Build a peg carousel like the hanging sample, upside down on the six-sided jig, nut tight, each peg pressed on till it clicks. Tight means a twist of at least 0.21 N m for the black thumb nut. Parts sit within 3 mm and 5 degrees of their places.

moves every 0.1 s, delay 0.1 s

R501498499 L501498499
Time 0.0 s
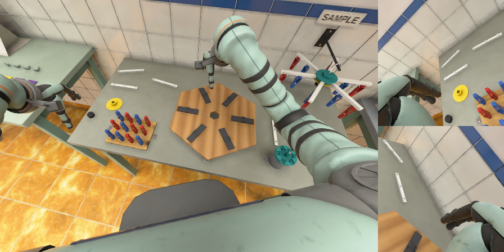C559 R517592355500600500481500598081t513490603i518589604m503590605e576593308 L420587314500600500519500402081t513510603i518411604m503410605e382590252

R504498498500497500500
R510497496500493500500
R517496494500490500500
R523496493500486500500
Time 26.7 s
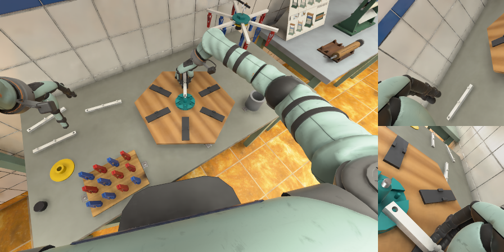C562 R497625371500600501400500500010t513527604i518549605m503550605e565578316 L421586308500600500519500402081t513510603i518411604m503410605e366546239

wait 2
R501499499t501505499i500496499m500498499
R501500499t500501500i500499500m500499500
Rt500499500i500501500m500501500
Rt500499500i500502500m500502500
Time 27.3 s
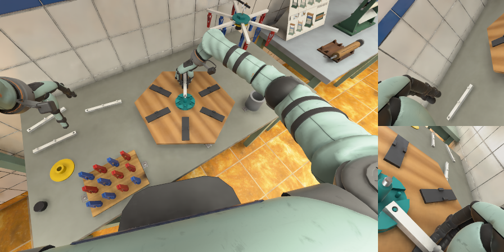C562 R497625371500600501400500500012t512526604i518550606m503551605e565578316 L421586308500600500519500402081t513510603i518411604m503410605e366546239

Rt500498500i500503500m500503500
Ri500502500
Rm500502500
R501497499t500499500i500503500m500502500 L500500498t500498501i500502501m500503500
R503488499500502500500t500496500i500506500m500505500 L495508491t500492501i500508501m500508500
R506479500500504500500 L491517484500499500500t500489501i500511501m500512500e497514479
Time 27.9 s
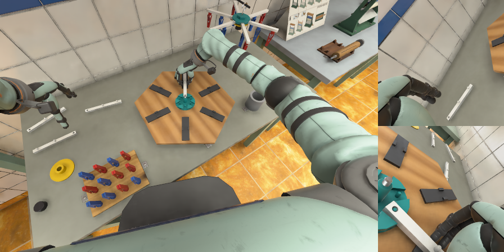C562 R498624371500600500400500500018t512524604i518554605m503555605e566578316 L420587308500600500519500402081t513509604i518412605m503412605e366546236

R511475500500507500500 L490519482t500487500i500512500m500512500e501557478
R515476501499509500500 L487519485500499500500t500489500i500511500m500512500e516605481
R516477502499509500500e519488501 L482521486500497500500t500488500i500511500m500512500e529607478
R520474504500511500500e522486500 L478526485500495501500t500486500i500512500m500512500e523559468
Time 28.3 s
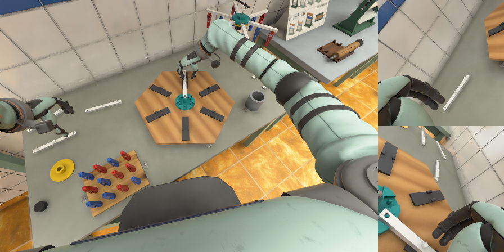C562 R503614372500600500401500512025t512521604i518558606m503558605e575573317 L415595301502600500520500402054t513494604i518428606m503427605e372581225

R528467505500515500500e527482497 L473531486500495502500t500487500i500512500m500512500e517528460
R533462504500517500500 L467534490500494502500t500493499i500504499m500502499e518524462
R534461505500518501500 L463535496500493501500t500501500i500502500m500501500e519523471
R534462506499518501500 L461534503500493501500t500498500i500502500m500503500e516519483
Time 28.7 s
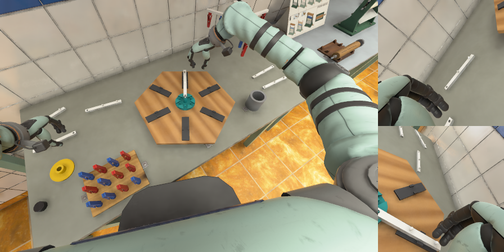C562 R515599375500600501406500535025t512521604i518559606m503559605e588564315 L401610297501600500528500404031t513481604i518439605m504438605e379592209

R535462507499518500500 L460533509500492501500t501489498i500509499m500505499e513515494
R534464506499518500500 L459531514500492501500t500499500i500501500m500501500e510513503
R532466505500516500500 L460528517500491501500t500496499i500503499m500502500
R528470504500514500500 L462526518501490501500t499504501i500498501m500500501
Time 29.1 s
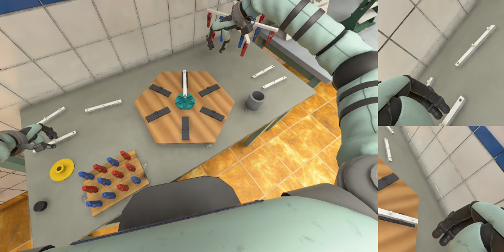C562 R530584378500600500419500559025t512521604i518559606m503559605e598554311 L383624301501600499540499408023t513478604i518443605m504441605e384597209

R521477503500510500500 L465525518501490501500
R512486501500506500500 L471521516501492501500
R505493500 L481515512501494501500t500501500i500499500
L490509507500496501500
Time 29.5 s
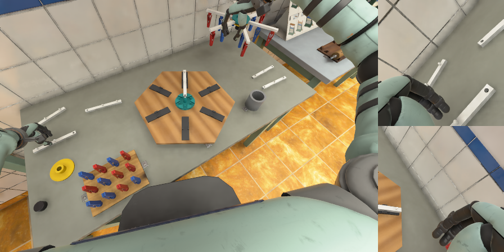C562 R537575379499600500428500570025t512521604i518559606m503559605e601550310 L368635308501600500552499414026t513480604i518442606m504441605e385600215

R501499499 L496503503
hold
L501498500501500500500
hold
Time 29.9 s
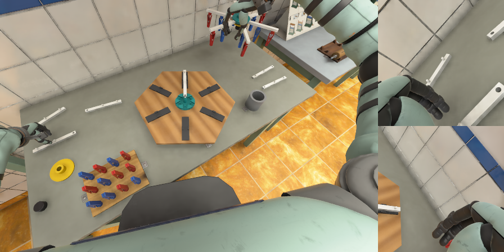C562 R538575379500600500428500570025t512521604i518559606m503559605e601550310 L366637310500600500554500416026t513480604i518441606m504441605e386601216

L501498499
L501502500
L502511501
L503515500
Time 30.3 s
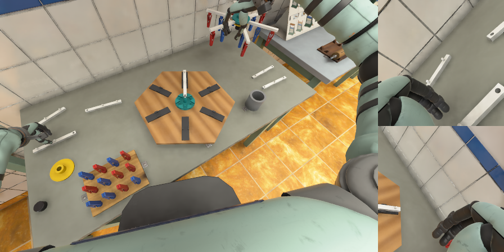C562 R538575379500600500428500570025t512521604i518559606m503559605e601550310 L367639310500600500554500416026t513480604i518441606m504441605e386602217

L502514500
L501511499
hold
hold
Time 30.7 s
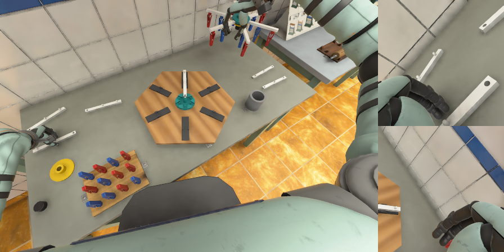C562 R538575379500600500428500570025t512521604i518559606m503559605e601550310 L367645310500600500554500416026t513480604i518441606m504441605e388603217

Lt500498500i500503500m500503500
Lt500495500i500506500m500505500
Li500506500m500506500
Lt500496500i500506500m500506500
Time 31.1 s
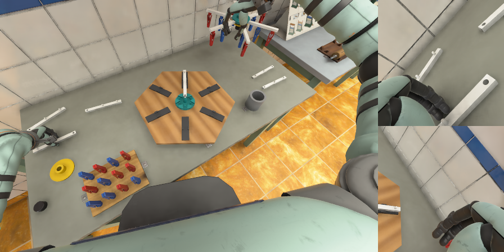C562 R538575379500600500428500570025t512521604i518559606m503559605e601550310 L367645310500600500554500416020t513477604i518445606m504444606e388603217

Lt500496500i500506500m500506500
Li500506500m500506500
hold
Lt500496499i500503499m500501499
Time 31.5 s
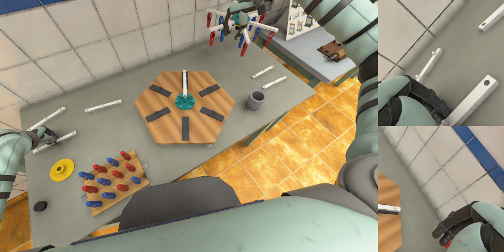C562 R538576379500600500428500570025t512521604i518559606m503559605e601550310 L367645310500600500554500416011t513475605i518451606m504451606e388603217

Lt501492497i500505497m500501498
Lt501488496i499506497m500502498
Lt501489497
Li499507498m500504499
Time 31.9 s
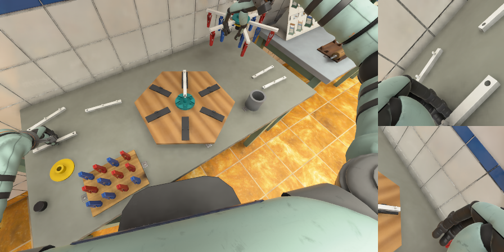C562 R538576379500600500428500570025t512521604i518559606m503559605e601550310 L367645310500600500554500416010t513473604i518451605m503450605e388603217

hold
Li500508497
hold
hold
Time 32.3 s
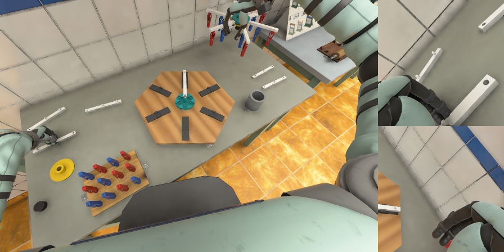C562 R538575379500600500428500570025t512521604i518559606m503559605e601550310 L367645310500600500554500416010t513473604i518452605m503451605e388603217

hold
hold
L500497499
hold
hold
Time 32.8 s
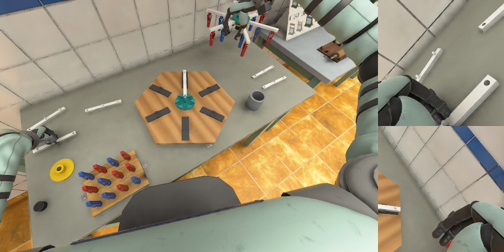C562 R538575379500600500428500570025t512521604i518559606m503559605e601550310 L367644310500600500554500416010t513474604i518452605m503451605e388603217

hold
L505488501500502500500
L512477504500504500500
L525474510500508500500
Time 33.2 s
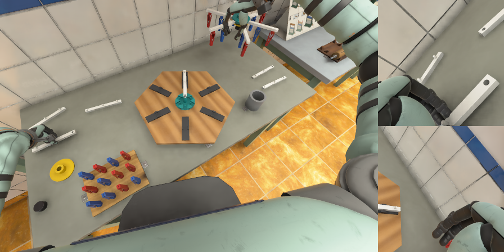C562 R538575379500600500428500570025t512521604i518559606m503559605e601550310 L369640311500600500551500414010t513474604i518452605m503451605e387602217

L538475516500512500500
L544477519500513500500
L546480521500513500500
L548483521500514499500
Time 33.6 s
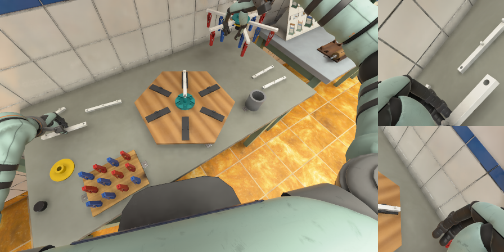C562 R538576379500600500428500570025t512521604i518559606m503559605e601550310 L388630320499600500534500406010t513474604i518452605m503451605e387602225

L548484521500514499500
L548485521500513500500
L548486520500513500500
L548487520500514499500e514503533
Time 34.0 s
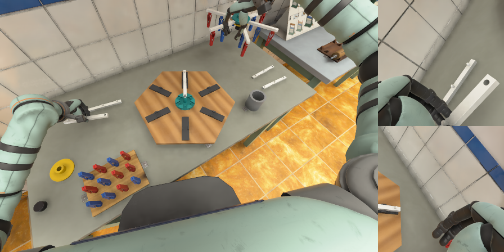C562 R538576379500600500428500570025t512521604i518559606m503559605e601550310 L409624329499600500514500401010t513474604i518452605m503451605e390603239

L548488521501514499500
L549489521501513499500
L548489521500513499500
L548489521500513499500
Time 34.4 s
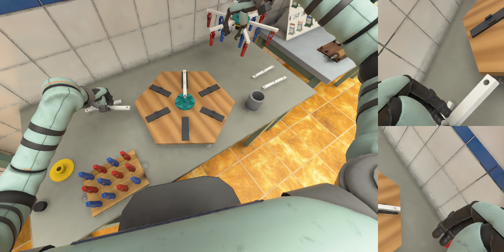C562 R537576379500600500428500570025t512521604i518559606m503559605e601550309 L431620339500600500493500400010t513474604i518452605m503451605e397603254

L548491521500513500500
L549492520500514500500
L549492520501514499500
L548494521501513499500
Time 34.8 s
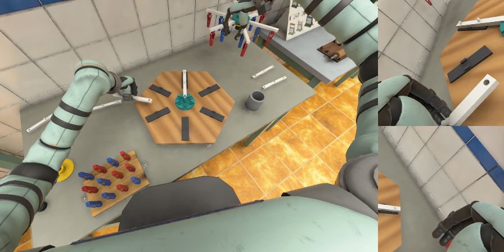C562 R537576379500600500428500570025t512521604i518559606m503559605e601550309 L453617348500600500472499404010t513474604i518452605m503451605e408600269

L547496521501513499500t501489497i500506498
L545499519501512499500
L540501517501511499500
L527505511501508499500
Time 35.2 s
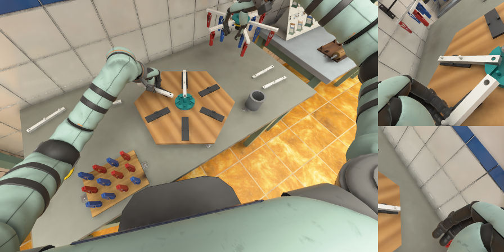C562 R537576379500600500428500570025t512521604i518559606m503559605e601550309 L473617358500600500455500411010t513473604i518451605m503451606e420595280

L515507505501505500500
L505504502
L500501500500501499500
L499499499500500499500
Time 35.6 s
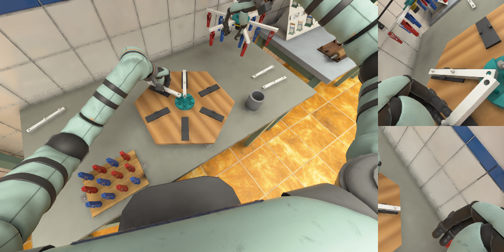C562 R537576379499600500428500570025t512521604i518559606m503559605e601550309 L477619359500600500450500413010t513473604i518451605m503451606e423594282

hold
hold
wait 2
L498498498
hold
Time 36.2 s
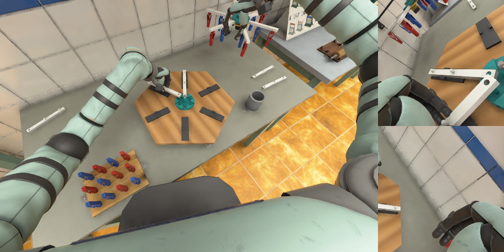C562 R537576379499600500428500570025t512521604i518559606m503559605e601550309 L477619359500600500451500413010t513473604i518451605m503451606e423594282

L498499498
L499499498
hold
hold
L501500499
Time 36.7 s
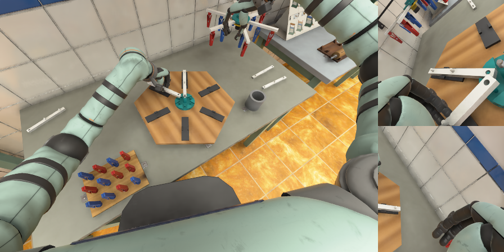C562 R537576379499600500428500570025t512521604i518559606m503559605e601550309 L477620359500600500451500413010t513473604i518451605m503451606e423595282

L501502499500499500500
L501503499
L500504499
L499506499
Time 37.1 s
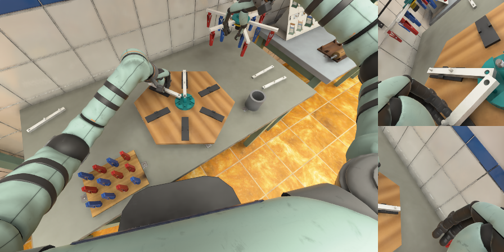C562 R537576379499600500428500570025t512521604i518559606m503559605e601550309 L477621359500600500452500413010t513473604i518451605m503451606e424595281

L499506498
L499503498
hold
hold
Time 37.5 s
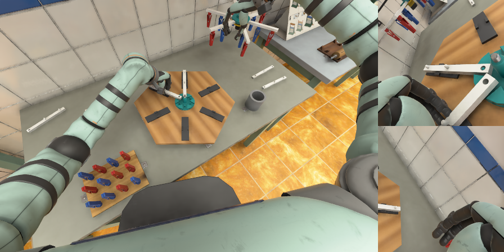C562 R537576379499600500428500570025t512521604i518559606m503559605e601550309 L477624359500600500452500413010t513473604i518451605m503451606e424596281

hold
L500499499t501495499i499503499m500502499
L500500499t500501500i500501500m500501500
Li500499500m500499500
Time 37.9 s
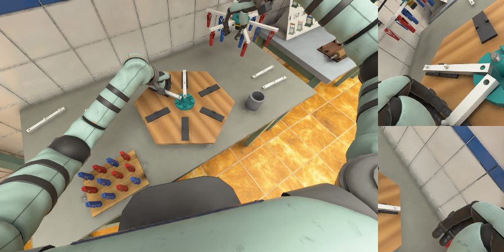C562 R537576379499600500428500570025t512521604i518559606m503559605e601550309 L477624359500600500452500413011t513474605i518451606m503451606e424596281

Lt500501500i500498500m500498500
Lt500501500i500497500m500497500
Lt500502500m500497500
hold
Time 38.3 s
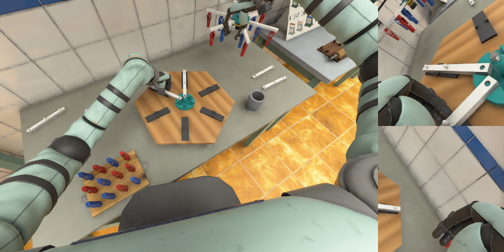C562 R537576379499600500428500570025t512521604i518559606m503559605e601550309 L477624359500600500452500413016t513476605i518448606m503447606e424596281

Lt500500499i500498500m500497500
Lt500499500i500498500m500498500
L499497498t500501500i500497500m500497500
L497489498500499500500t500504501i500495500m500496500
L492481498500496500500t500504500
L477482498500491500500e491500497
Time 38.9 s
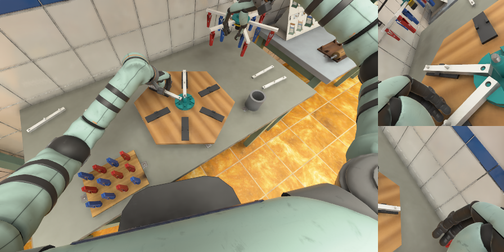C562 R537576379499600500428500570025t512521604i518559606m503559605e601550309 L477621359500600500453500412023t513478605i518443606m503443606e423595281

L462486497500487500500t500501500
L454493495500485500500
L450499495500485500500
L449503496500485500500
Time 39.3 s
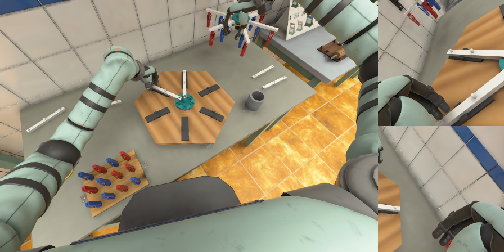C562 R537576379499600500428500570025t512521604i518559606m503559605e601550309 L460617358500600500471500404026t512480605i518442606m503442606e414597276

L450506496500484501500
L451508495500484501500
L451509495500484500500
L452510496500484500500
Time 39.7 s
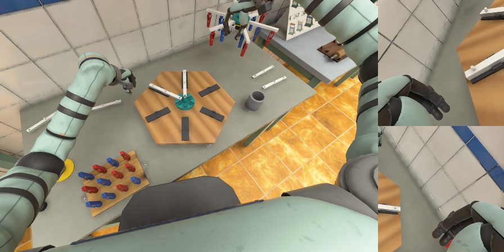C562 R538576379499600500428500570025t512521604i518559606m503559605e601550309 L438620357500600500495500400026t512480605i518442606m503442606e406599268

L452513496500484501500
L453515495500485501500
L455516496500485500500
L461518496500486500500
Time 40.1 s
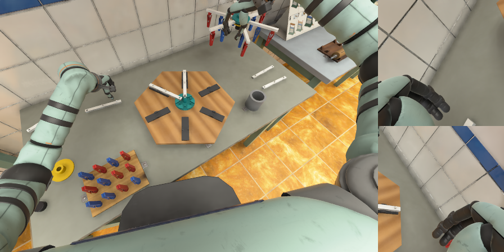C562 R538575379499600500428500570025t512521604i518559606m503559605e601550309 L416627355500600500519500402026t512480605i518442606m503442606e400600262

L467518497500487501500
L479516497500491501500
L490512498501494501500
L496506499
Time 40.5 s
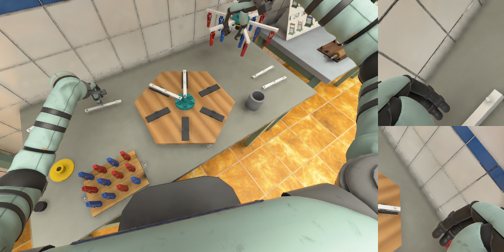C562 R538575379500600500428500570025t512521604i518559606m503559605e601550309 L404635354500600500535500406026t512480605i518442606m503442606e400602259

L499501499500499500500
hold
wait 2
L501498499
hold
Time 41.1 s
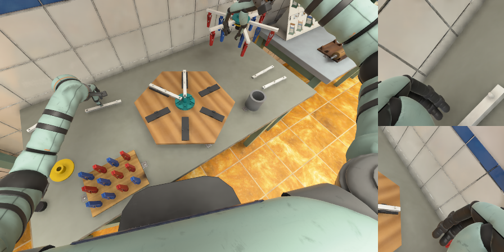C562 R538575379500600500428500570025t512521604i518559606m503559605e601550309 L404636354500600500537500407026t512480605i518442606m503442606e400602260

L501498499
hold
hold
L500508500
L500517500
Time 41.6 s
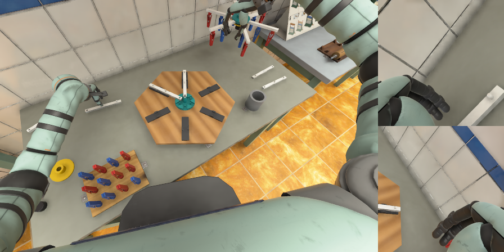C562 R538575379500600500428500570025t512521604i518559606m503559605e601550309 L404638355500600500537500407026t512480605i518442606m503442606e401602260

L500517500
L500514500500501500500
L500507499
L500501498
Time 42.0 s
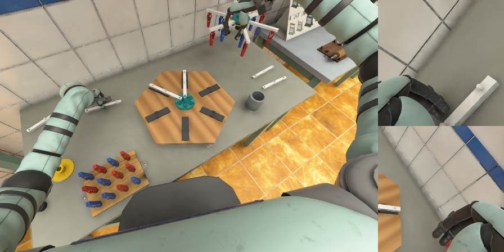C562 R538576379500600500428500570025t512521604i518559606m503559605e601550309 L404644355500600500537500407026t512480605i518442606m503442606e402603259

hold
Lt500496500i500504500m500504500
Lt500494500i500506500m500506500
Lt500494500i500506500m500506500
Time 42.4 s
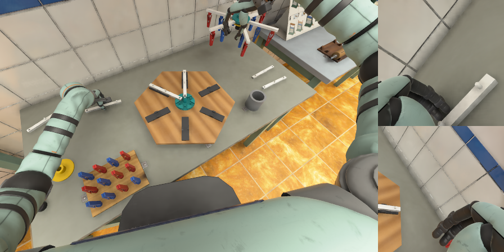C562 R538575379500600500428500570025t512521604i518559606m503559605e601550309 L404645355500600500536500407020t513477605i518445606m503445606e402603259

Lt500495500i499506500m500506500
Lt500495500i499506500m500506500
Lt500495500i500505500
Lt500496499i500503499m500502499
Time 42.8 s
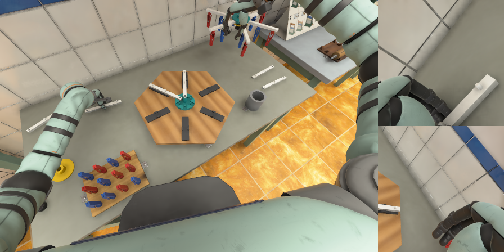C562 R538575379500600500428500570025t512521604i518559606m503559605e601550309 L404645355500600500536500407011t513474605i518450606m503450607e402603259

Lt501491497i500505498m501502498
Lt501488496i499507497m501503498
hold
Lt501488496i499509497m500506498
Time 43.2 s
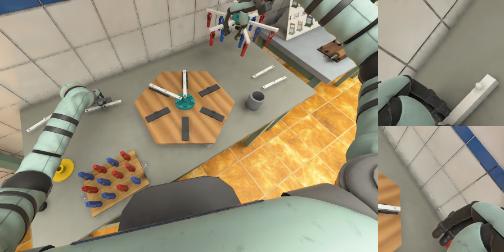C562 R538576379500600500428500570025t512521604i518559606m503559605e601550309 L404645355500600500536500407010t513472605i517450606m504450606e402603259

hold
hold
L500489499500503500500
L502478498500506500500
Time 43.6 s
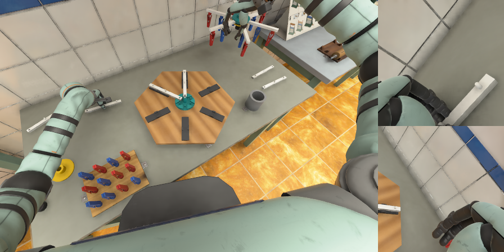C562 R538576379500600500428500570025t512521604i518559606m503559605e601550309 L404644355500600500536500407009t513473605i517451606m503451606e402603259

L507471495500511500500
L513469491500516500500
L519471487500518500500
L524474484500519500500
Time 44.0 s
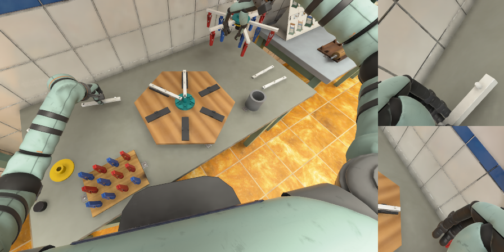C562 R538575379500600500428500570025t512521604i518559606m503559605e601550309 L410631351499600500514500401009t513473605i517451606m503451606e396600257

L527479482500519499500
L529483481499518499500
L530485481499518499500
L531486482500519499500
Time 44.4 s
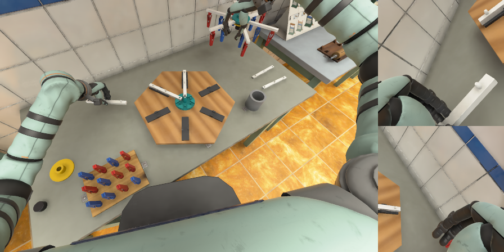C562 R538575379500600500428500570025t512521604i518559606m503559605e601550309 L422623344500600500486500401009t513473605i517451606m503451606e393599254

L532488482500519500500
L532490481499519500500
L533490481499519499500
L533492482499518499500
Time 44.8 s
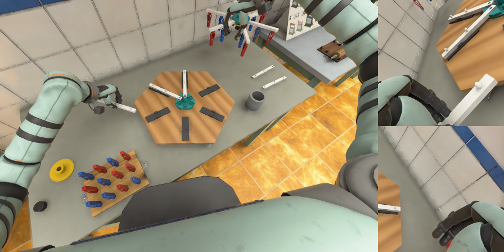C562 R538575379500600500428500570025t512521604i518559606m503559605e601550309 L436619336499600500458500409009t513473605i517451606m503451606e392598254

L533493483500518499500
L535494484500519499500
L535494484499519500500
L535495485499519500500
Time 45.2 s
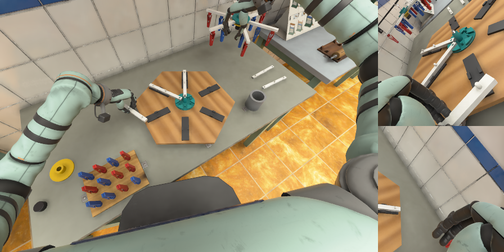C562 R538575379500600500428500570025t512521604i518559606m503559605e601550309 L452616329499600500434500425009t513473605i517451606m503451606e394598258

L536496486500519499500e513503513
L536496487500518499500e516503514
L536497489500518499500e517501517
L536498490500519500500e518500518
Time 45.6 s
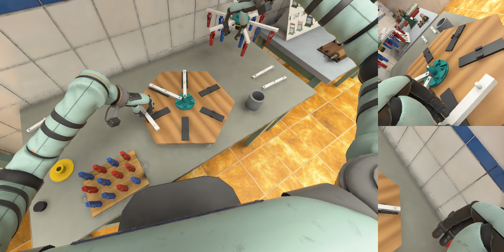C562 R537575379500600500428500570025t512521604i518559606m503559605e601550309 L468615324500600500416500446009t513473605i517451606m503451606e400599264

L537500492500519500500e521500519
L537500494499518499500e524499519
L537501496499518499500e526499519
L536502499500518500500e528498519
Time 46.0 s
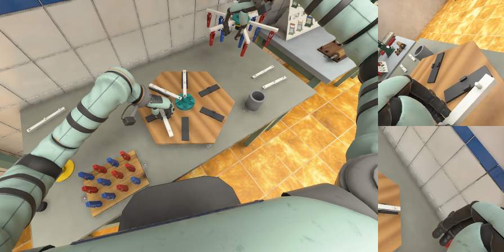C562 R537576379500600500428500570025t512521604i518559606m503559605e601550309 L484616321500600499404500473009t513473605i517451606m503451606e410598273

L534504501501517500500
L530505502501515499500
L521505501500511499500
L512504501500507500500
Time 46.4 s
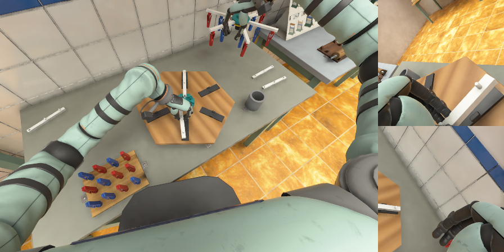C562 R537576379499600500428500570025t512521604i518559606m503559605e600550309 L497619322500600499400500495009t513473605i517451606m503451606e421597279

L505501500501504500500
L501499498
hold
L499499499
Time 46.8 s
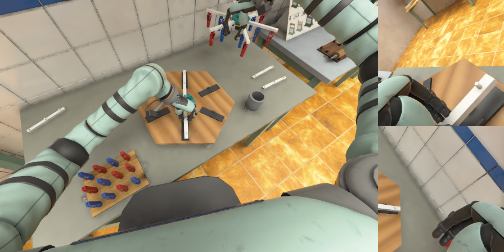C562 R537576379499600500428500570025t512521604i518559606m503559605e601550309 L499620323500600500400500499009t513473605i517451606m503451606e423597280

hold
Lt500488496i500508497m500504498
hold
hold
hold
